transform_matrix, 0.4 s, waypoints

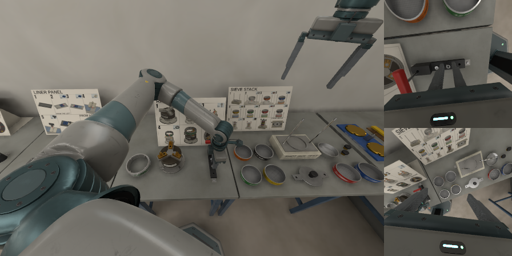R 704 -97 473, 0 0 -100, 0 -100 0, 128. L 481 104 47, 0 0 -100, -84 -55 0, 25. Base. Camera 127 40 681, 60 34 -72, 49 -87 0
right matrix: 1.000 0.001 -0.002 0.704 0.001 -1.000 -0.002 -0.097 -0.002 0.002 -1.000 0.473; gripper: 0.128
left matrix: 0.545 -0.838 0.003 0.481 -0.838 -0.545 0.000 0.104 0.002 -0.003 -1.000 0.047; gripper: 0.025
base: 0.000 0.000 0.000

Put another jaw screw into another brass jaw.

right matrix: 1.000 0.001 -0.001 0.704 0.001 -1.000 -0.001 -0.096 -0.001 0.001 -1.000 0.473
left matrix: 0.536 -0.844 0.006 0.481 -0.844 -0.536 0.003 0.105 0.001 -0.007 -1.000 0.033
